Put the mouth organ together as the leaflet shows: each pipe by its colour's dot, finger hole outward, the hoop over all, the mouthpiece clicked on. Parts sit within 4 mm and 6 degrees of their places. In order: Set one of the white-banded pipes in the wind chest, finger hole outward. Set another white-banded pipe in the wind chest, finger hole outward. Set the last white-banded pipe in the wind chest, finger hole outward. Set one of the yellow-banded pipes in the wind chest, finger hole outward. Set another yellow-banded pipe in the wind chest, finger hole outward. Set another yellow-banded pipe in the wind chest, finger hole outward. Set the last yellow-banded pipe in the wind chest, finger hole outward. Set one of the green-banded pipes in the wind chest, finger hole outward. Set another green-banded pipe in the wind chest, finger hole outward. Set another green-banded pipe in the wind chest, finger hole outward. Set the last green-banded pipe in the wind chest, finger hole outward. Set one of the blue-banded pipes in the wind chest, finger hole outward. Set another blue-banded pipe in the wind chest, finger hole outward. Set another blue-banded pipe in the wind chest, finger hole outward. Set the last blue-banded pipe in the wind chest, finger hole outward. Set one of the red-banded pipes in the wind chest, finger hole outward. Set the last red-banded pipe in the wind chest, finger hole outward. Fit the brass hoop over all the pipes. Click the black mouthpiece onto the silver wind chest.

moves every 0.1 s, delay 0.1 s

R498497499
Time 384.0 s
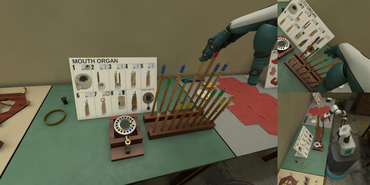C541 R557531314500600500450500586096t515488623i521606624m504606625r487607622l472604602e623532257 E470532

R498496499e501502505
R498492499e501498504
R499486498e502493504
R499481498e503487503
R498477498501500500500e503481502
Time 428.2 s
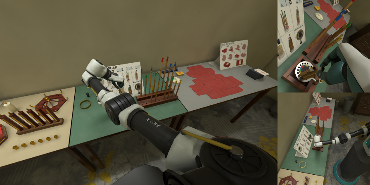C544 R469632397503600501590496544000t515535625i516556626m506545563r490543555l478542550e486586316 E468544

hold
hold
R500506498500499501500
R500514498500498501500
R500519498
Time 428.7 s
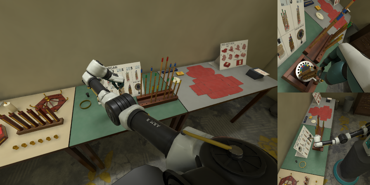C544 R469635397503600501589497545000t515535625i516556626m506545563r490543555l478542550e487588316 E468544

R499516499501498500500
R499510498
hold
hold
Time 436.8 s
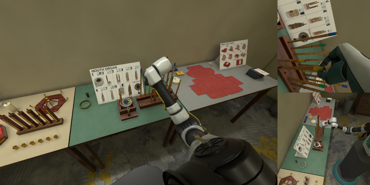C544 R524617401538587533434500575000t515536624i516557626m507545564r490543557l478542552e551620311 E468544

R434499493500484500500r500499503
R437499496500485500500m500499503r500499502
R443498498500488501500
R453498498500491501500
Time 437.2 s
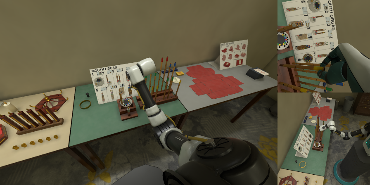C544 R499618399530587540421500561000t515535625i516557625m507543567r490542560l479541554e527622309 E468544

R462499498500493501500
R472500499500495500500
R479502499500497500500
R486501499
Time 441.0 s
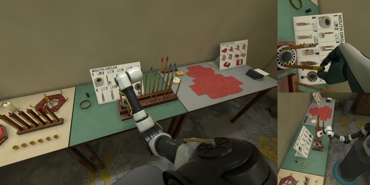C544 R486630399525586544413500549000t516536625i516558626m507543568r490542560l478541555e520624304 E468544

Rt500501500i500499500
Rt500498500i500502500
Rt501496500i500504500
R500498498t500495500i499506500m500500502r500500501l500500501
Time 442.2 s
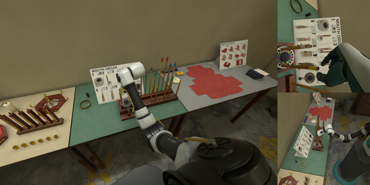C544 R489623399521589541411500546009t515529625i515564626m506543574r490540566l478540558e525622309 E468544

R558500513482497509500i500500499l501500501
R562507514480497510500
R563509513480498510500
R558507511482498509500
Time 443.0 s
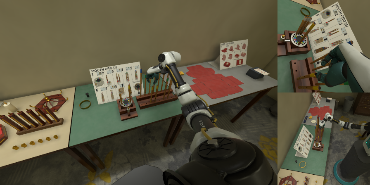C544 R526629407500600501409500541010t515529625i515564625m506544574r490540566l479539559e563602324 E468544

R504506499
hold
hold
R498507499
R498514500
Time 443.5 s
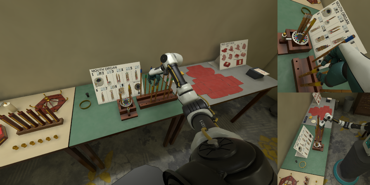C544 R527631407500600500409500541010t515529625i515564625m506544574r490540566l479539559e563603323 E468544

R498519500
R498515500500499499500t500506500i500497501
R499510498
R499502498t500506500i500495500
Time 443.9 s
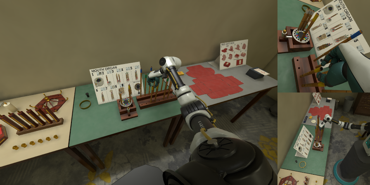C544 R527639408500600500409500540006t515532625i515563626m506544574r490540566l479539559e561605323 E468544

Rt500505500i501493500
Rt500505500i501493500
Rt500503499i501496499
Rt500508497i501493497m500500498r500501498l500501499
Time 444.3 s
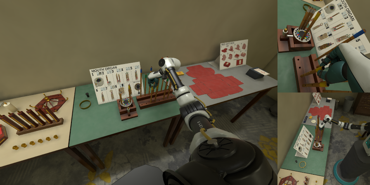C544 R527639408501600500408501540000t515536625i516558627m506544574r490540566l479539559e561605323 E468544

Rt501511496i501491496m500500497r500500497l501500497
R500496498m500500497r500500497l501501497
R500484498t501511497i502489497m500500497r500500497
R500470498m500500497r500500497l500500498
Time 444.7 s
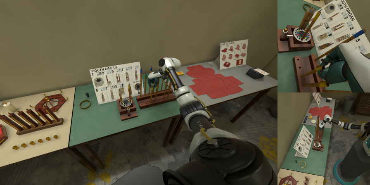C544 R527639407501600500408501540000t515537624i516558626m506544571r490540563l479540556e561604323 E468544

R498457499500502500500i502489496m500500497r500500497l500500498
R495454499500504500500
R491455500500509500500m500500497r500501497l500501498
R486461501500513500500
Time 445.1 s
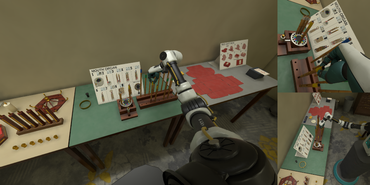C544 R526623408501600500410500544000t515537625i516558626m506544568r490540560l479540554e561600326 E468544

R481468501500518501500m500500497l500501498
R477472502500521500500m500500497r499501498l500501498
R474483502500526500500
R469491503500530500500
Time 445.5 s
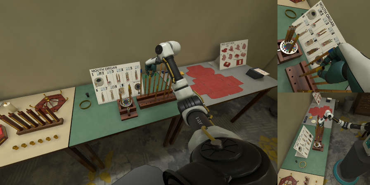C544 R519612409500600500424500565000t515537625i516558626m506544564r490541557l478541552e553602327 E468544

R467497503500533500500m500501499r500502499
R465498503500534499500
R465498503500535499500
R465498503501534499500
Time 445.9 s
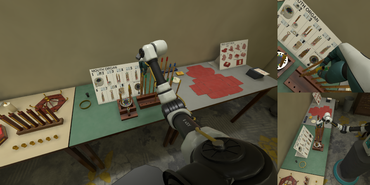C544 R506611411500600499460501592000t515537625i516558626m506545563r490543556l478542551e532606325 E468544

R466498502501534499500
R466499500500535499500
R466499498500535499500
R465499496500534499500
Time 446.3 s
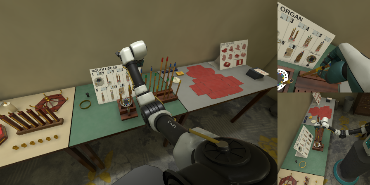C544 R493610412499600499506501600000t515537625i516558626m506545563r490543556l478542551e511603322 E468544

R465499494500533499500
R466499492500532499500
R469499490500528499500
R472500490501522499500t502511497i501490497
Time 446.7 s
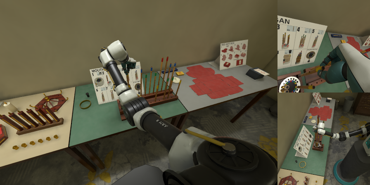C544 R480611410500600499549501587000t515537625i516558626m506545563r490543556l478542551e496593320 E468544

R477504491501517500500
R482509492500514500500
R487516493500509500500
R490519495
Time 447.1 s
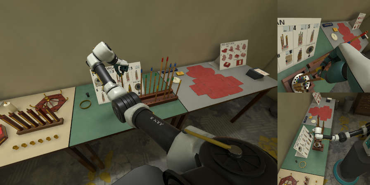C544 R472614407500600500567500574000t516538625i516559626m506545563r490543556l478542551e490587319 E468544

R494515496
hold
R499499498
hold
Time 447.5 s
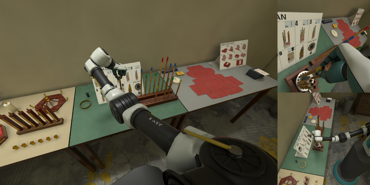C544 R470619406500600500568500573000t516538625i516559626m506545563r490543556l478542551e490588318 E468544

hold
R500499497
R499499495500499500500
R499500494500498500500
R498500494
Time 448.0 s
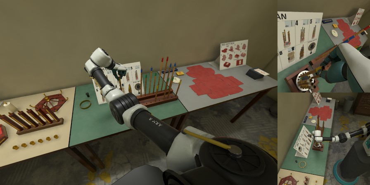C544 R469619405500600500568500573000t516538625i516559626m506545563r490543556l478542551e490589317 E468544

R499501494500498499500
R498500494
R499500494501498500500
R499500494501498500500
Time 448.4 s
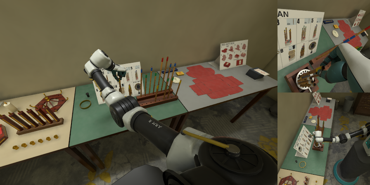C544 R469620404501600500566500575000t516538625i516559626m506545563r490543556l478542551e490592316 E468544

hold
hold
hold
R499500498
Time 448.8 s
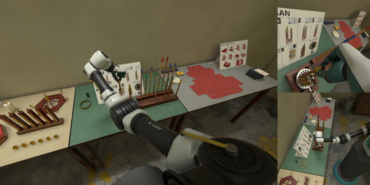C544 R469621403501600500565499576000t516538625i516559626m506545563r490543556l478542551e490593315 E468544

R499501499
R499502499
R499501499
hold
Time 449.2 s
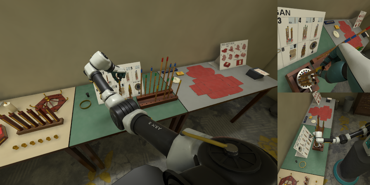C544 R469622403501600500565499576000t516538625i516559626m506545563r490543556l478542551e490593315 E468544

R500499498
hold
hold
R500506498
R500513498
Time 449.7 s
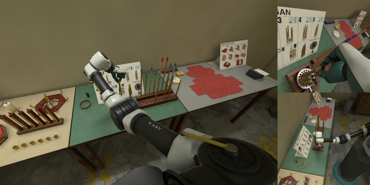C544 R469622403501600501565499576000t516538625i516559626m506545563r490543556l478542551e490594315 E468544

R501519498
R501516498500499500500
R500510498
Rt500510496i502488496
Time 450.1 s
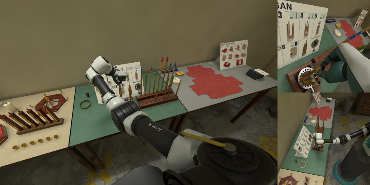C544 R469629403501600500564499576000t516538625i516559626m506545563r490543556l478542551e491596314 E468544

hold
R500498498
hold
Rt500505499i501494499
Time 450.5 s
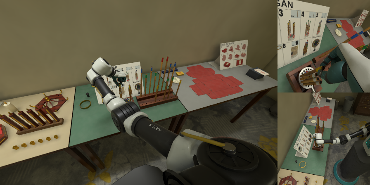C544 R469630403501600500564499577000t515537624i516558626m506545563r490543556l478542551e491596314 E468544

Rt500501500i500501500
Rt500498500i500502500
Rt500496500i499504500
Rt500494499i499505499m500500502r500499502l500499501
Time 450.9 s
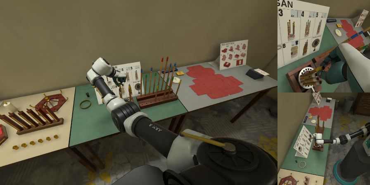C544 R469630403501600500564499577003t515535625i516561626m506545563r490543556l478542551e491596314 E468544

Ri500503499m500501504r500496503l501497503
Rt500498500m500499504r500499505l501498505
Ri500499500m500498507r500499504
R500491498t500499500i499500500r500501505l500500502
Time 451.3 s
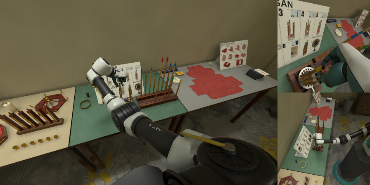C544 R469630403501600500564499577009t515530624i516564625m507544568r490541561l479539556e491596314 E468544

R500479498t500499500m500501504l500500502
R505472499501494501500i500501500m500500502r500500502
R515478500502485503500m500500502r500500502l500500502
R526488501502476505500
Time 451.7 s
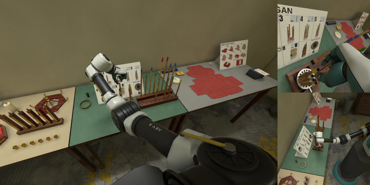C544 R471622403499600501558500582009t515530624i515564625m507543573r490541564l478539558e493599314 E468544

R532496502503470506500m500500501r500499501l501500502
R535500503503468506500r500499501
R534502503502467507500
R533501503501467507500
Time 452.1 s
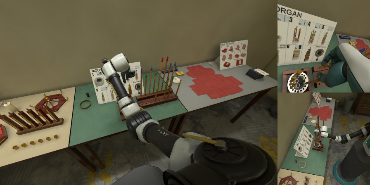C544 R484622405490599502519500598010t515530624i515565625m507543574r490540566l479539560e509612313 E468544

R533501503501467507500
R533502503500468507500
R534502503498468507500
R540503504498470507500
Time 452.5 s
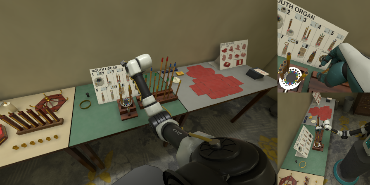C544 R496624406482598495475500597010t515530624i515565625m507543574r490540566l479539560e534615318 E468544

R551503505498474506500
R561505506498481505500
R568505507498490503500
R568506506
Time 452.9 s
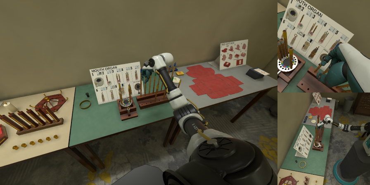C544 R518626409478597487449500586010t515530624i515565625m507543574r490540566l479539560e561606321 E468544

R561505505
R547507503
R529511501
R514512499500500500500
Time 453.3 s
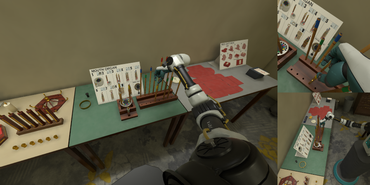C544 R537630411478597487449500586010t515530624i515565625m507543574r490540566l479539560e574600320 E468544

R504507499
hold
hold
hold
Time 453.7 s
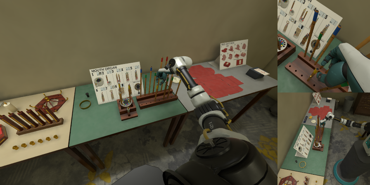C544 R538632411478597487449500586010t515530624i515565625m507543574r490540566l479539560e575600319 E468544

R497505498
R494512499
R493517498
R495515498t500505500i500495500
R497509498
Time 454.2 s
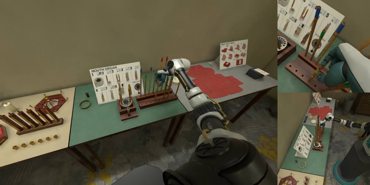C544 R537637411478597486449500586009t515530624i515564625m507543574r490540566l479539560e572603318 E468544

R499502498t500505500i501495500
Rt500504500i501495500
Rt500504500i501495500
Rt500501499i500498499
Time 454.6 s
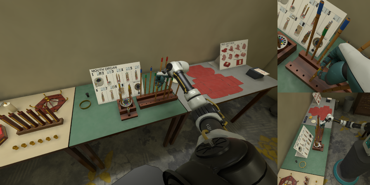C544 R536639411478597487449500586001t515535625i516559626m507543574r490540566l479539560e572604318 E468544

Rt500505498i500495498m500500499r500500499l500500499
Rt501510497i501491497m500500497r500500497l500500497
R499496499t501509497
R499484499t501509497m500500497r500500497l501500497
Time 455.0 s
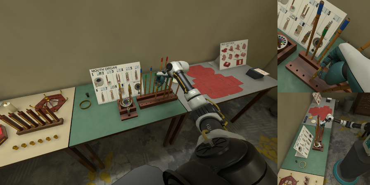C544 R536639411478597487449500586000t515536624i516557625m507544572r490540564l479539558e572604318 E468544

R499470498m500500497r500500497
R498458497m500500497r500500497l501501498
R494455495500502500500m500500497r500500497l500500498
R484459491500504500500
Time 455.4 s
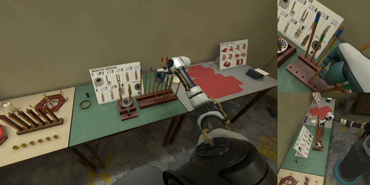C544 R536628410478597487449500586000t515536624i516557626m507544568r490540560l479540555e575600320 E468544

R473469487500506500500t501508498i502491497m500500497r500501497l500500498
R463482482500508500500
R457492479500511500500m500500497l500501498
R448497474500513500500
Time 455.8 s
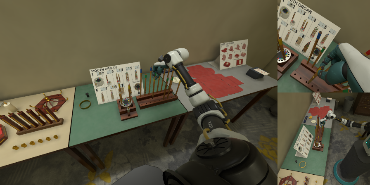C544 R525617405477597489457500590000t515536624i517557626m507544565r491541557l479540552e571604319 E468544

R440499472500515500500m500501498r499501499l500501499
R433498473500516500500
R431498477500516500500
R435498481499513500500r500502499l500501499
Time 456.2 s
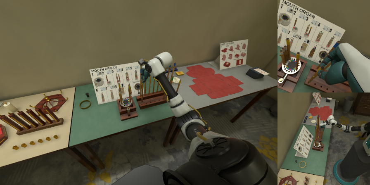C544 R502617396474597495477499597000t515536624i517557626m507545563r490542557l478541551e543619314 E468544

R443499484499511499500
R454499489500509499500
R463500493500507499500
R474501497500504500500
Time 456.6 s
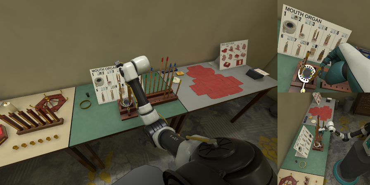C544 R482617391474597498492500600000t515536624i517557626m507545563r490543556l478542550e517620308 E468544

R481502499500502500500
R490501499
hold
hold
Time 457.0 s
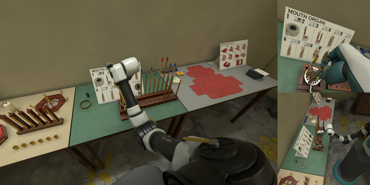C544 R475619391474597498495500600000t515536624i517557626m507545563r490543556l478542550e511619306 E468544

hold
R498499499501501500500t502509498
R497500500501502500500
R496501501501503500500
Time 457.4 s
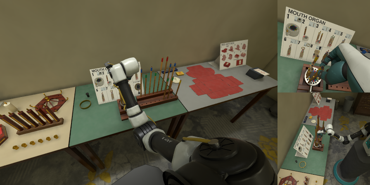C544 R475619391474597499495500600000t515536624i517557626m507545563r490543556l478542550e510619306 E468544

R497501501501503499500
R496501501501503499500
R496500501502503500500
R496500500501503500500
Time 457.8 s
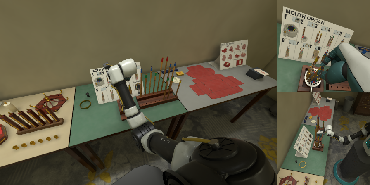C544 R473620392475597501499499600000t515536625i517557626m507545563r490543556l478542550e508619305 E468544

R498501500501503500500
R498500500501502500500
hold
hold
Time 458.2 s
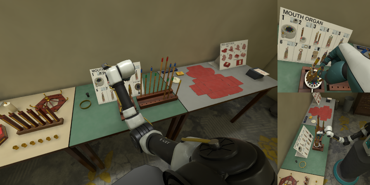C544 R473621393475597503503497600000t515536625i517557626m507545563r490543556l478542550e508619304 E468544

hold
R500498498
R500498498499500500500
hold
R500497499499500500500
R500497499499499500500
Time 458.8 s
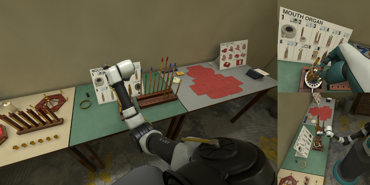C544 R473621392475597502503499600000t515536625i517557626m507545563r490543556l478542550e508619304 E468544

R500497499499499501500
hold
hold
hold
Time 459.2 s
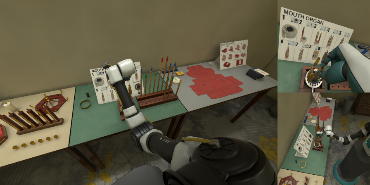C544 R473620392474596501502500600000t515536625i517557626m507545563r490543556l478542550e508619305 E468544

R500498498
hold
R500499498
hold
Rt503509497
R500498498
hold
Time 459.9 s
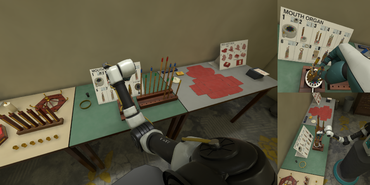C544 R473620392474596501502500600000t516536625i517557626m507545563r490543556l478542550e508619305 E468544

hold
R500498499
R501498499
hold
